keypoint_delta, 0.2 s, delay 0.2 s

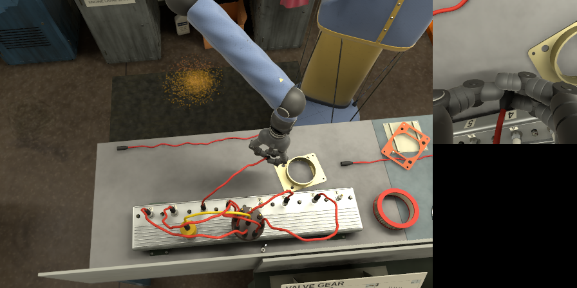R 151 1235 501, -12 99 -10, 94 8 -35, 0, tips 0 -12 158, 15 -2 156, -15 17 161. Base. Camera 1350, -3 91 41, 100 3 0

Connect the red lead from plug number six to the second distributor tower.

R515456462449465425449470426t500519487i500492494m500473483 B500500500
